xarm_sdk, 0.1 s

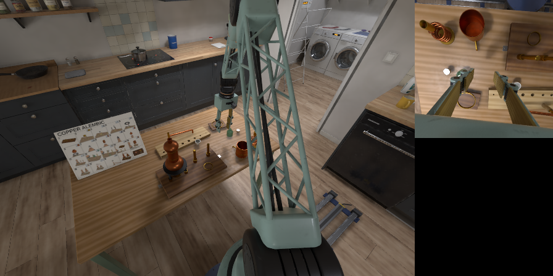R 756 -425 149, -1 2 -100, 9 100 2, 64. Base. Camera 50 165 898, 61 -40 -68, -54 -84 0
arm.set_servo_cartesian([755.7, -424.5, 149.5, 179.0, -0.9, 174.9])
arm.set_gripper_position(309)
base.move(0.0, 0.0, 0.0)

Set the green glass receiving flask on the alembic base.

arm.set_servo_cartesian([774.2, -473.0, 129.7, 179.9, 0.0, 174.9])
base.move(0.1, 0.2, 0.0)
